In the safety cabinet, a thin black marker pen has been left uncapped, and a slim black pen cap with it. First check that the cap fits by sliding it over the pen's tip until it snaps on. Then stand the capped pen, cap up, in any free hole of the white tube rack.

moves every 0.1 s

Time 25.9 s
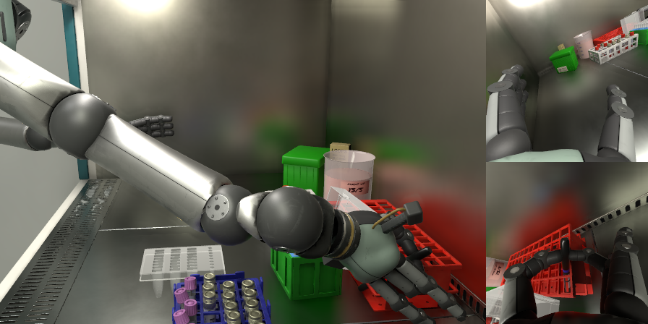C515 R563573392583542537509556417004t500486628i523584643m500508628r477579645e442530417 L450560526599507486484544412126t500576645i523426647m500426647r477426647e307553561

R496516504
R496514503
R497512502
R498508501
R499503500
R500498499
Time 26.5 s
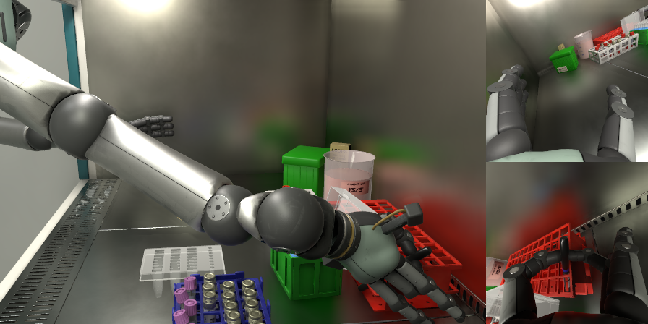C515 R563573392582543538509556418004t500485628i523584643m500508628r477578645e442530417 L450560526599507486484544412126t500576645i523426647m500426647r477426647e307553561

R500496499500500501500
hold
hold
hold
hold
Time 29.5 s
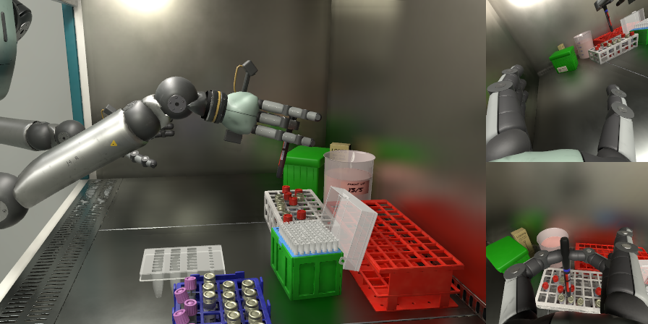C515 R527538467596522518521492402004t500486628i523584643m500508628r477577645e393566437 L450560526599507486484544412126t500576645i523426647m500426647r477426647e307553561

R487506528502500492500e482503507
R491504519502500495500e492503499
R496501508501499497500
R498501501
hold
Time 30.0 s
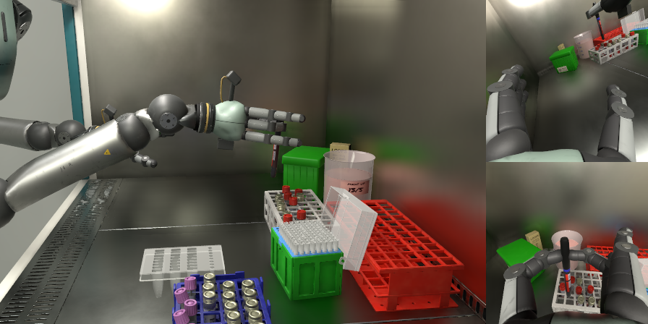C515 R523540476597513519520492402004t500486628i523584643m500508628r477577645e388568437 L450560526599507486484544412126t500576645i523426647m500426647r477426647e307553561

hold
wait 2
R500500499
R500500498
hold
hold
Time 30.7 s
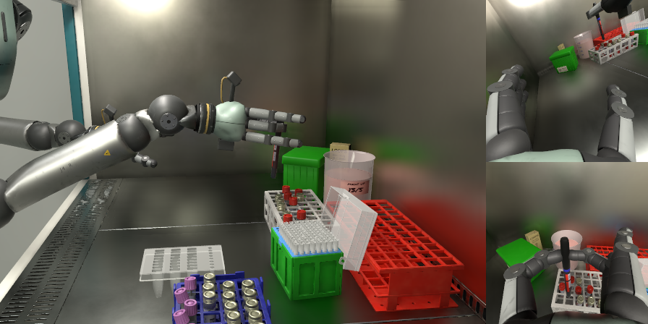C515 R523540476597513519520492402004t500486628i523584643m500508628r477577645e388568437 L450560526599507486484544412126t500576645i523426647m500426647r477426647e307553561

hold
R501506499499502499500
R503514498499504498500
R502519499499503498500
R501521500
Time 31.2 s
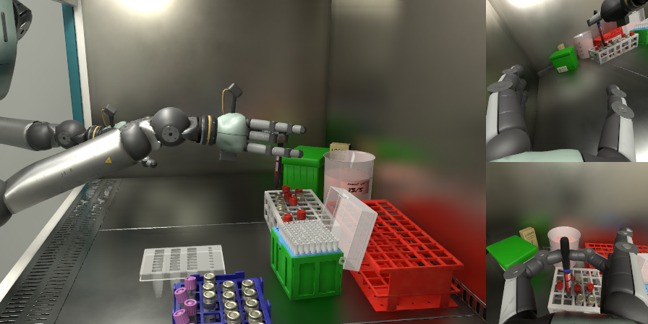C515 R524547475598511515517490402004t500486628i523584643m500508628r477577645e387568438 L450560526599507486484544412126t500576645i523426647m500426647r477426647e307553561

R500523499
R499522499500501500500
R499523499
R499522500
R499520499
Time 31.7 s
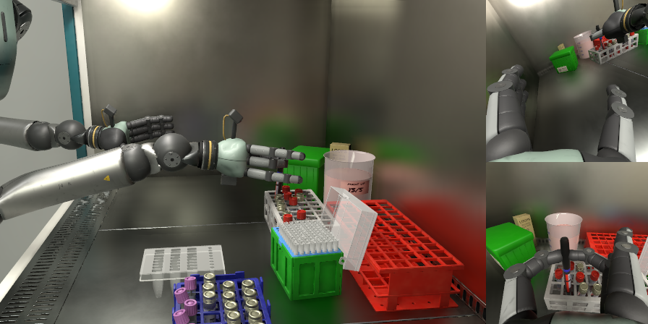C515 R524560476598511515516490402004t500486628i523584643m500508628r477577645e384569437 L450560526599507486484544412126t500576645i523426647m500426647r477426647e307553561

R499516498
R499512499
R499508499
hold
hold
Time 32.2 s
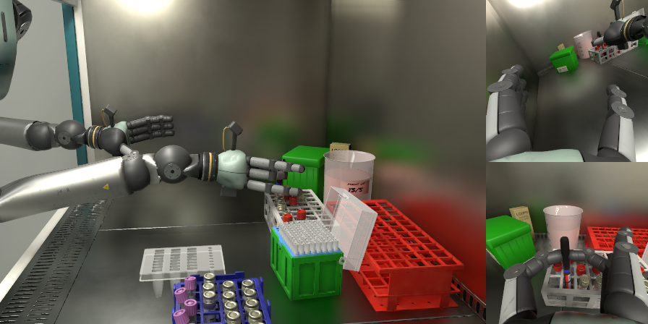C515 R524565475598511515516490402004t500486628i523584643m500508628r477577645e383569436 L450560526599507486484544412126t500576645i523426647m500426647r477426647e307553561

R499500500
hold
Rt500511494i500504498m500484489
Rt500504498i500501499m500494497
Rt500499500i500499500m500499500
Ri500499501m500499500
Rt500499499m500500499
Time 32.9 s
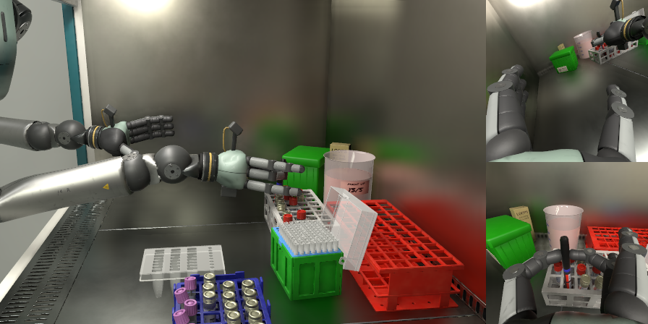C515 R524565475598512515516490402008t500484629i523584643m500510630r477577645e383569436 L450560526599507486484544412126t500576645i523426647m500426647r477426647e307553561

Rm500500499
Rt500498499i500502499m500504499r500505498
Rt500494500i500508495m500509500r500511494
Rt500491501i500512491m500512501r500514492
Rt500495501i500508494m500507502r500514492
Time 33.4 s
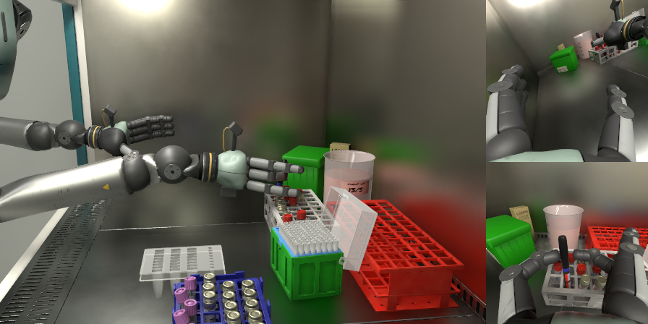C515 R524565475598512515516490402020t500479628i523590639m500518629r477586641e383569436 L450560526599507486484544412126t500576645i523426647m500426647r477426647e307553561

Rt500498500i500511491r500512492
Ri500511491r500510492
R498498499i500509492r500505496
R490495497t500496501i500507494m500504500r500507493e493502494
R480490496t500493501i500504496m500507500
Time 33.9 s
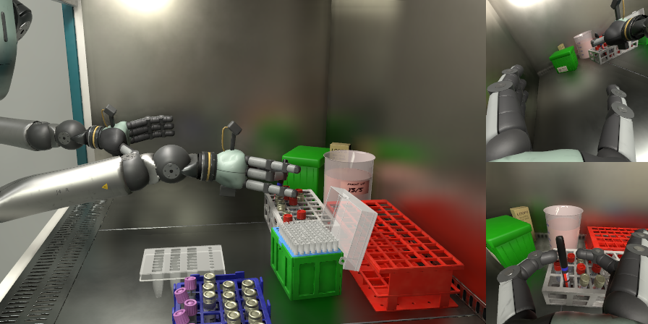C515 R523564475598512515516490402027t500477628i523599632m500521631r477599633e382569435 L450560526599507486484544411126t500576645i523426647m500426647r477426647e307553561

R472479495500500503500r500504496
R469467496499500508500r500504496
R473460496498500511500e495499508
R478460496498500511500r500504496e512498501
R485468497499500509500e518498502
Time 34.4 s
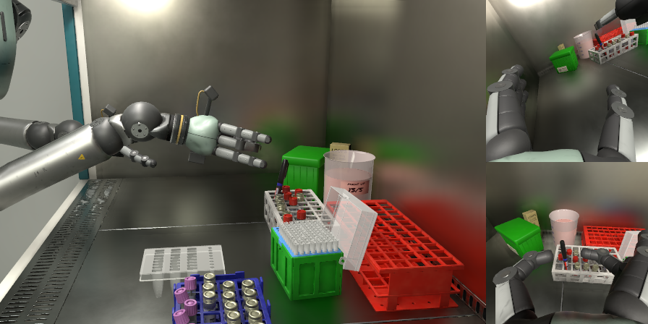C515 R508548473596525514517490402039t500470629i523602629m500528631r477599632e378569436 L450560526599507486484544411126t500576645i523426647m500426647r477426647e307553561

R490479498499500507500e514497507
R494488499e508497507
R497495500500500501500
hold
hold
